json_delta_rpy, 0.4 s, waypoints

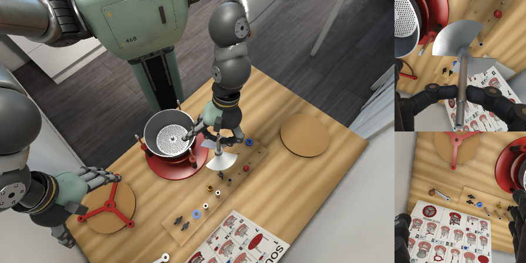R 608 -260 384, 0 1 -100, -72 70 1, 126, tips 0 -75 145, 23 74 147, 0 74 147, -23 74 147. L 544 65 293, 19 -20 -96, 67 75 -3, 6, tips 0 15 129, 23 -79 145, 0 -9 131, -23 -87 141. Base. Camera 766 -39 873, -42 10 -90, 37 93 -7

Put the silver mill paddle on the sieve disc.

{"right": {"position": {"x": -0.2, "y": -0.3, "z": 0.0}, "index": {"index_x": 0.0, "index_y": -0.1, "index_z": 0.0}}, "left": {"position": {"x": -108.7, "y": -86.6, "z": 20.7}, "rotation": {"roll": -0.6, "pitch": 0.8, "yaw": -1.2}, "grip": 0.00, "thumb": {"thumb_x": 0.0, "thumb_y": -8.0, "thumb_z": -4.2}, "index": {"index_x": 0.0, "index_y": 0.1, "index_z": 0.1}, "middle": {"middle_x": 0.0, "middle_y": 13.9, "middle_z": -8.2}, "ring": {"ring_x": 0.0, "ring_y": -1.5, "ring_z": -0.7}}}
